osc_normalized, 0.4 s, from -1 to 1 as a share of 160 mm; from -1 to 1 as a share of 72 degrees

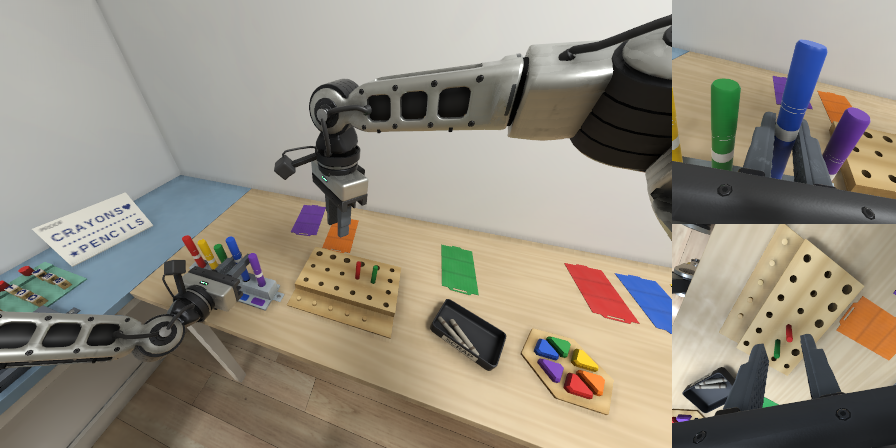R 460 31 231, 0 -1 -100, 83 56 0, 32. L 460 259 108, 96 -23 -15, -23 -97 1, 17. Base. Head 5 40. Camera 125 7 515, 76 6 -65, 8 -100 0

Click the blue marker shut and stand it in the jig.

[0.000, 0.000, 0.000, 0.000, 0.000, 0.000, 0.43, 0.002, 0.002, -0.172, 0.000, 0.000, 0.000, 1.00, 0.000, 0.000, 0.000, 0.000, 0.000]
